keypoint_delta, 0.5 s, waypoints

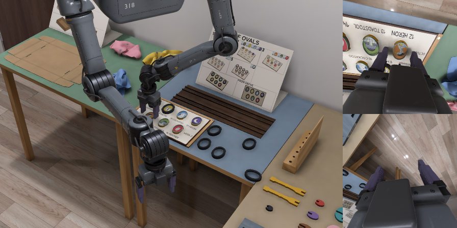R -49 1114 973, 0 100 0, -90 0 -43, 94. L -100 1323 1629, 0 100 0, -82 0 57, 62. Base. Camera 1361, 0 63 77, 100 0 0

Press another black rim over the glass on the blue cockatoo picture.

R500500500 L634475403498499497503499504
